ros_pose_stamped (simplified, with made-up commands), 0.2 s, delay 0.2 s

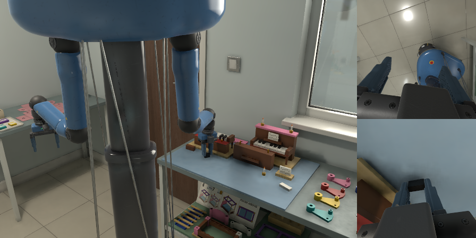R 403 -372 767, 0 0 -100, -31 95 0, 31. L 310 440 899, 0 0 -100, 30 -95 0, 94. Base. Camera -1088 -81 1563, 93 -8 -37, -9 -100 -1
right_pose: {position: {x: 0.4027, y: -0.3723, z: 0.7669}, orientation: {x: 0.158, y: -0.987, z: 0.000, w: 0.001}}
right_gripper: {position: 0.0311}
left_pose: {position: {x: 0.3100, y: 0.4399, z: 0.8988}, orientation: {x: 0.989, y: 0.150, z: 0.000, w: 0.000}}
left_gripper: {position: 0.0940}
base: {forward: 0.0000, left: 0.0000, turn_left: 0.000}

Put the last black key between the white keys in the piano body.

right_pose: {position: {x: 0.4023, y: -0.3721, z: 0.7706}, orientation: {x: 0.158, y: -0.987, z: 0.001, w: -0.003}}
right_gripper: {position: 0.0244}
left_pose: {position: {x: 0.3102, y: 0.4397, z: 0.8990}, orientation: {x: 0.989, y: 0.150, z: 0.000, w: 0.000}}
base: {forward: -0.0001, left: -0.0001, turn_left: 0.000}
